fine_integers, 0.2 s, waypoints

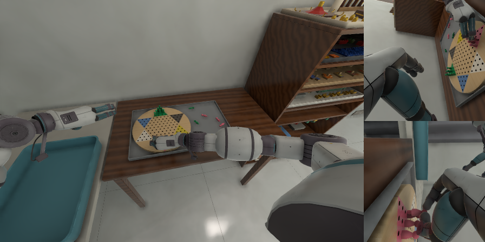R 651 -115 67, 85 11 -52, 1 97 22, 0, tips 25 43 134, 27 70 136, 9 56 78. L 730 113 266, 72 -24 -66, 12 97 -22, 119, tips 21 14 152, 30 -130 154, 6 -130 154. Base. Camera 187 -35 684, 62 -30 -72, -44 -90 0
65139,-11531,6664,1399,21224,2381,0,2508,4282,13360,2722,6982,13598,884,5599,7843,73030,11255,26602,316,23074,-3152,11900,2140,1363,15190,2991,-12968,15357,579,-13020,15446,0,0,0

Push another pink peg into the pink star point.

65095,-11621,6364,1399,21224,2379,32,2595,4802,13141,2807,6505,13385,886,5607,7845,73028,11249,26614,316,23073,-3151,11900,2139,1349,15195,2994,-12957,15361,579,-13008,15449,-4,-9,-1
